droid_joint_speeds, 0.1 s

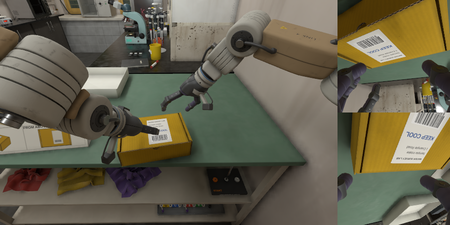R joints 108 14 -92 65 -63 17 38, 555 -49 137, 24 49 -84, -40 84 37, 87, tips 0 -61 143, 0 43 147. L joints 135 9 -115 122 -56 -16 92, 454 63 143, 63 -22 -75, 33 94 0, 73, tips 0 45 146, 0 -44 146. Torso joints 381. Base. Head -3 38. Camera 122 -5 462, 78 -4 -62, -5 -100 0

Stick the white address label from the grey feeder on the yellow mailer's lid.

[0.33, 0.26, -0.12, 0.42, -0.32, -0.08, -0.35, 0.44, 0.000, 0.000, 0.000, 0.000, 0.000, 0.000, 0.21, 1.15, -0.01, 0.45, 0.22, 0.30, -1.06, 0.44, 0.000, 0.000, 0.000, 0.000, 0.000, 0.000, -0.001, 0.000, 0.000, 0.00, 0.00, 0.00]
